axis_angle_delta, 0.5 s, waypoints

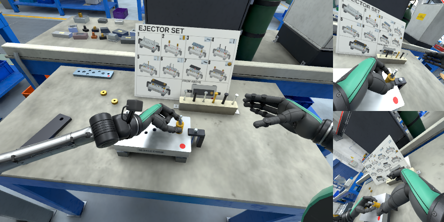R 355 -331 190, 43 88 -19, 88 -45 -13, 96, tips 15 -12 123, 21 106 124, 4 106 125, -13 107 122, -28 104 102. L 416 -147 101, -29 -80 -52, -94 34 -1, 9, tips 16 -30 124, 16 -64 125, 7 -45 63, -10 -43 56, -22 -42 51. Base. Head -15 39. Camera 144 -22 479, 65 -20 -73, -26 -97 4

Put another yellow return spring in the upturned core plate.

right position: 0.0 0.0 0.0
left position: 0.0 0.0 -0.3; rotation: 0.38 0.50 0.78 0.1; gripper: 0.0; thumb: 0.1 -0.8 -0.2; index: 0.1 0.9 -0.3; middle: 0.0 0.1 0.1; ring: 0.0 0.0 0.0; little: 0.0 0.0 0.0
head: 0.0 -0.1
